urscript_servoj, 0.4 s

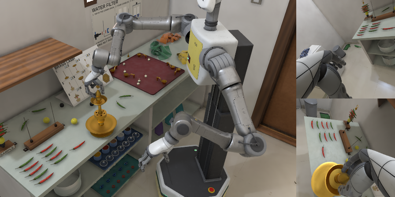R joints 86 31 -85 94 72 -77 88, 661 14 274, -34 2 -94, 94 -8 -34, 34, tips 14 24 134, 26 74 135, 6 74 135, -11 47 60. L joints -18 49 14 136 38 -80 30, 421 500 223, 0 0 -100, -99 -17 0, 104, tips 9 10 133, 25 -112 135, 7 -113 135, -11 -113 131. Torso joints 834. Base. Camera 601 1301 1189, -14 -79 -60, -99 16 2
servoj([1.5032, 0.5489, -1.4845, 1.6362, 1.2600, -1.3387, 1.5310]) # right
rq_move(172) # right
set_thumb([0.014, 0.024, 0.134]) # right
set_index([0.026, 0.074, 0.135]) # right
set_middle([0.006, 0.074, 0.135]) # right
set_ring([-0.011, 0.047, 0.060]) # right
servoj([-0.3168, 0.8506, 0.2528, 2.3696, 0.6600, -1.3879, 0.5238]) # left
rq_move(0) # left
set_thumb([0.009, 0.010, 0.133]) # left
set_index([0.025, -0.112, 0.135]) # left
set_middle([0.007, -0.113, 0.135]) # left
set_ring([-0.011, -0.113, 0.131]) # left
set_torso([0.834])
set_base([0.000, 0.000, 0.0000])

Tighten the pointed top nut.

servoj([1.4816, 0.5636, -1.4425, 1.5836, 1.4055, -1.1298, 0.5262]) # right
rq_move(171) # right
set_thumb([0.014, 0.025, 0.134]) # right
set_index([0.026, 0.075, 0.135]) # right
set_middle([0.006, 0.075, 0.135]) # right
set_ring([-0.011, 0.044, 0.070]) # right
servoj([-0.3183, 0.8460, 0.2477, 2.3648, 0.6540, -1.3815, 0.5204]) # left
set_torso([0.838])
set_base([0.000, 0.000, -0.0001])
